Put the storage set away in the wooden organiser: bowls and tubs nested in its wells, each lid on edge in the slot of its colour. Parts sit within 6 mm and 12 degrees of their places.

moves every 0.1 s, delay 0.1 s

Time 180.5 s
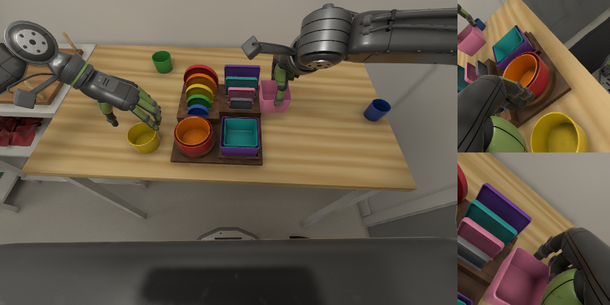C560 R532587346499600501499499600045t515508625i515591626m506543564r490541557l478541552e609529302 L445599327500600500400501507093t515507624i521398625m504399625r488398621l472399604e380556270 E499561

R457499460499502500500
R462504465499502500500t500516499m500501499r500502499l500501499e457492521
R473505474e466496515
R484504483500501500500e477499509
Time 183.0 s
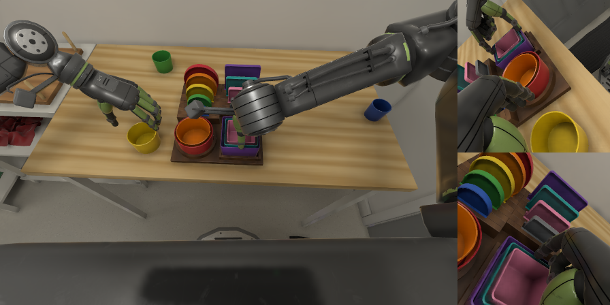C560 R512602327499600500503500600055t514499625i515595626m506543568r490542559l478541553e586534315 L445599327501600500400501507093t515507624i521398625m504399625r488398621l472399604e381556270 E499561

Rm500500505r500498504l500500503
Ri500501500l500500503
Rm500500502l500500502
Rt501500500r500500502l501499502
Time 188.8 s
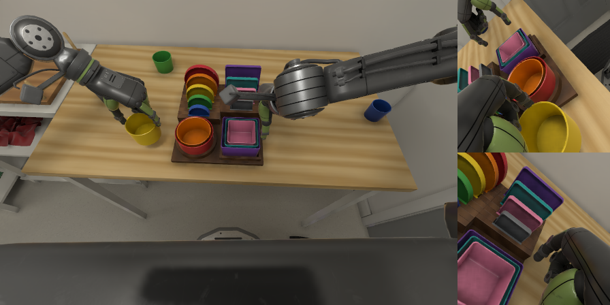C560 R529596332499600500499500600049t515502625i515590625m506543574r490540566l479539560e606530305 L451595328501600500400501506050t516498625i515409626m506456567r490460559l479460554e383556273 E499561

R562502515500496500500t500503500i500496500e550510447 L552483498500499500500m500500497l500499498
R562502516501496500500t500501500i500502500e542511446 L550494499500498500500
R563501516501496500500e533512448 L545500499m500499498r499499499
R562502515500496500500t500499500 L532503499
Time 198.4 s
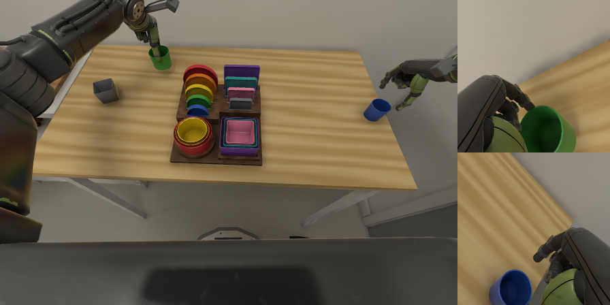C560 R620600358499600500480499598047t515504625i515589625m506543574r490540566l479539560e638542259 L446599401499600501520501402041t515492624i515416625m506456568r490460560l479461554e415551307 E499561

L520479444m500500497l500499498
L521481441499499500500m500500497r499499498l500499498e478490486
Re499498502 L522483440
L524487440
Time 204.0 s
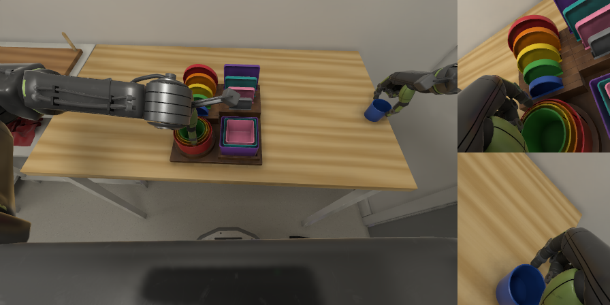C560 R620609358499600500480500598034t515512624i516577625m506543571r490540563l479539557e637542261 L480602328500600501523501403053t515500625i515407625m506456574r490459566l479461559e408550303 E499561

R476477494500496500500m500500497l501501498 L480485509500499499500t500495500i500505500m500500499e480488488
R458475491500493500500m500500497r500500497l501501498 L465487518500498499500t499500500i501500500m500500501e471487479
R444478489500491500500m500500497l500500498 L454493525500497499500t500494500i500506500m500500499
R436483488500490500500t500518497m500500497r500501497l500500498 L449499529500497500500t500501500i500499500m500500501
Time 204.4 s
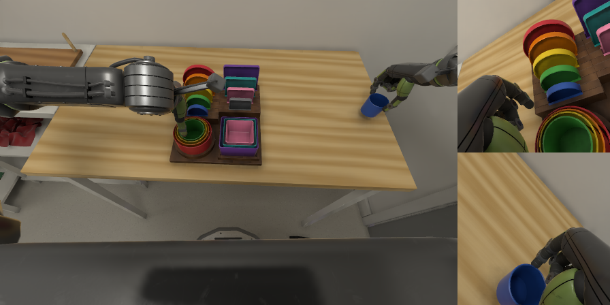C560 R610601356499600500474499597033t516512625i515578625m506543568r490540560l479540555e637541260 L472597333501600501524501403049t515497625i515410626m506456574r490459566l479461559e400546298 E499561

R434487487500489500500e496492513 L448502530500497500500
R435488487500489500500m500501497l500500498e494489518 L448503530500497500500
R435488487500490500500e491488524 L448503530501497501500
R434489486500490500500r499501499l500501498e490489526 L448503530501497501500
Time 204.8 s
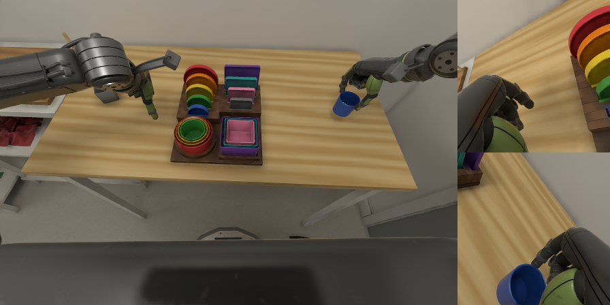C560 R583595351499600500459499591033t515512624i515578625m506544565r491541558l479540553e636538265 L451597346501600500529500404050t515498625i515409626m506456575r490459566l479461559e388546285 E499561

R434490486500490501500e486489531 L448502530
R435491486500490501500e481487535 L447502530501497500500
R435490486500490500500m500501499r500501499e478485537 L448501530501497500500
R435490486500490500500e473485539 L449502530500497500500
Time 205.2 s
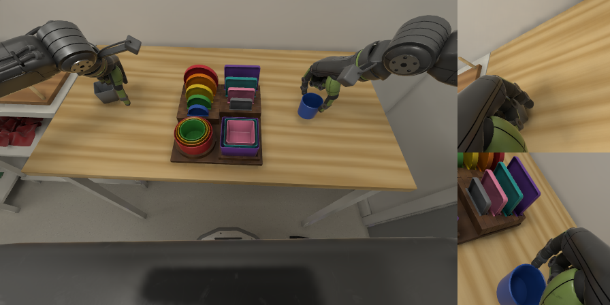C560 R555591345499600500446499584034t515512624i515578625m506544563r490542557l478541551e630533278 L428599359500600500532500405050t515498625i515409626m506456575r490459566l479461559e383546277 E499561

R435491486500490500500e467486541 L452501528501497501500
R435492486500489501500e462486540 L458501525501497501500
R435494486500489501500e457487539 L470500518
R436495487500489500500e453490537 L483500510501499500500
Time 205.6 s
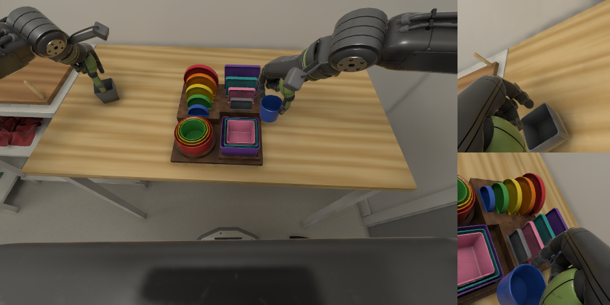C560 R527588338499600500434500575034t515512624i515578625m506545562r490542556l478541551e616527295 L407600371499600500536500407050t515498625i515409626m506456575r490459566l479461559e383546277 E499561

R436497487500488500500e449494534 L492499504
R436498487500488501500e447496530
R439499487500489501500e448499525
R445500489501489501500e452500519
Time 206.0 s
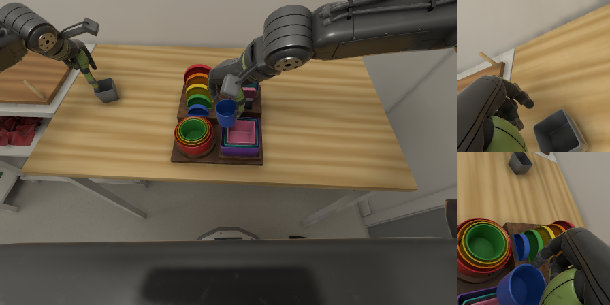C560 R495587331499600499421500561034t515512624i515578625m506545562r490542556l478541551e588523311 L402601374500600501537501407050t515498625i515409626m506456575r490459566l479461559e384547278 E499561

R459501491501491501500
R474499494501495501500
R490499497500498501500
R499499499
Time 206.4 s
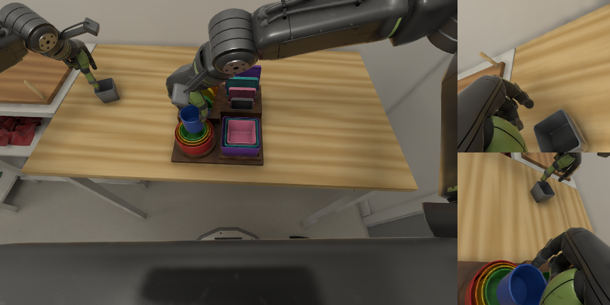C560 R480587328499600500415499552034t515512624i515578625m506545562r490542556l478541551e578523315 L402601374500600501537501407050t515498625i515409626m506456575r490459566l479461559e384547278 E499561

hold
hold
hold
hold
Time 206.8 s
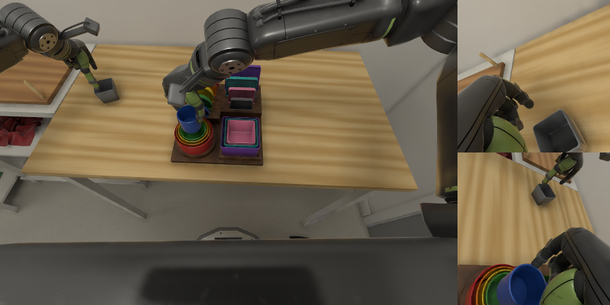C560 R479587328499600499414499552034t515512624i515578625m506545562r490542556l478541551e577523315 L402601374499600501537501407050t515498625i515409626m506456575r490459566l479461559e384547278 E499561

R502500499
R503500499 L502498498
hold
L502498499
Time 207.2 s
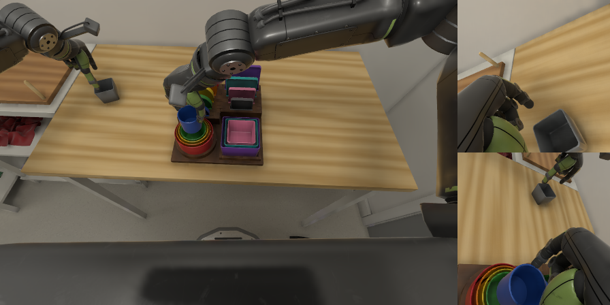C560 R480588328499600499415499552034t515512624i515578625m506545562r490542556l478541551e578523315 L403601373500600501537501407050t515498625i515409626m506456575r490459566l479461559e384547278 E499561

hold
hold
R501505499
R502513499499500500500
R502522499
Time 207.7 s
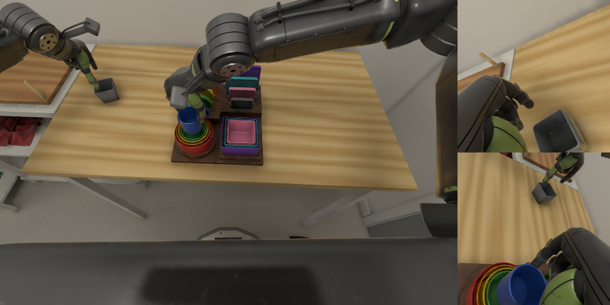C560 R480589328499600499415499552034t515512624i515578625m506545562r490542556l478541551e578524315 L403600374499600501537501407050t515498625i515409626m506456575r490459566l479461559e384547278 E499561

R501527499
R501525498
R501517498t501514499i502486498r500501500
R501507499500500500500t500505500i500495500
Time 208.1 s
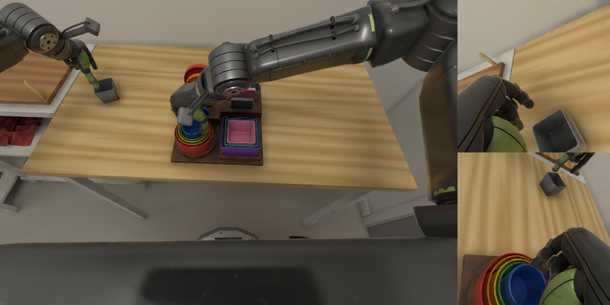C560 R480600328499600498415500552034t515512624i515578625m506545562r490542556l478541551e577531317 L403601374499600501537501407050t515498625i515409626m506456575r490459566l479461559e384547278 E499561

R501501499t500499500i500501500r500499500
Rt500497500i500503500r500499500
Rt500495500i500505500
Rt500493500i500509500m500499505r500499504l500500503
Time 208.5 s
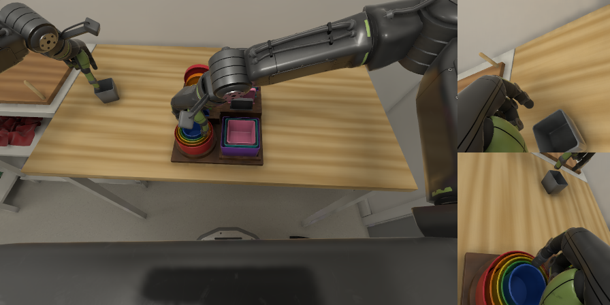C560 R480601328499600498415500552038t515510624i515580625m506545562r490542556l478541551e577532317 L403600374499600501537501407050t515498625i515409626m506456575r490459566l479461559e384547278 E499561

Rt500497500i500507500m500499506l500499503
Ri500503500m500500506r500499507l501498506
Rm500500506l500499504
Rt500501500m500500505r500500504l500500503
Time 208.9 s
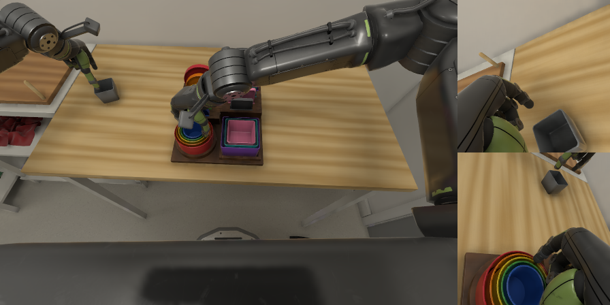C560 R480601328499600498414500552045t515506624i515587626m506545568r490540562l479540555e577532317 L403600374499600501537501407050t515498625i515409626m506456575r490459566l479461559e384547278 E499561

Rm500499505l500500502
Rr500500502
hold
Rl500500501 L501499499
L501503500
